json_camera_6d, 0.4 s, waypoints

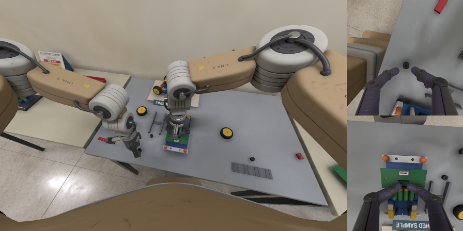R 15 85 547, 0 58 81, -98 -15 11, 10, tips 0 -16 144, 0 11 144. L -163 152 546, 0 58 82, -25 -79 56, 26, tips 0 22 146, 0 -21 147. Base. Head 0 54. Camera 1374, 0 -58 -81
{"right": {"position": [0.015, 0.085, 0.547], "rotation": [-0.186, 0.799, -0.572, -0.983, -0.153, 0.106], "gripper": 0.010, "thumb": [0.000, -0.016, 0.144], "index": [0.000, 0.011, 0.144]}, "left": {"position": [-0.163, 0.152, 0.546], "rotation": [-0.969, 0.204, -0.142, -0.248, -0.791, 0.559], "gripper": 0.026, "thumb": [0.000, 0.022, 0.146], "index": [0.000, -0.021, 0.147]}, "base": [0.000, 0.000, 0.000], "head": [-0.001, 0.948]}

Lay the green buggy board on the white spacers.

{"right": {"position": [0.015, 0.089, 0.554], "rotation": [-0.186, 0.800, -0.571, -0.983, -0.149, 0.110], "gripper": 0.000, "thumb": [0.000, 0.010, 0.130], "index": [0.000, -0.026, 0.119]}, "left": {"position": [-0.163, 0.152, 0.546], "rotation": [-0.970, 0.202, -0.136, -0.243, -0.793, 0.558], "gripper": 0.025, "thumb": [0.000, 0.022, 0.147], "index": [0.000, -0.021, 0.147]}, "base": [0.000, 0.000, 0.000], "head": [0.001, 0.948]}
